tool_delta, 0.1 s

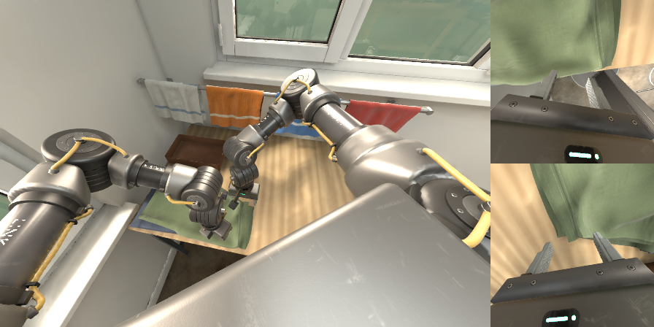R -4 641 294, 0 100 0, -98 0 20, 77. L -100 619 165, 0 100 0, 84 1 -54, 56. Base. Head -25 53. Camera 724, 0 79 61, 100 0 0

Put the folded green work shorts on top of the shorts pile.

R500501501 L509537514499500485500 B500500500
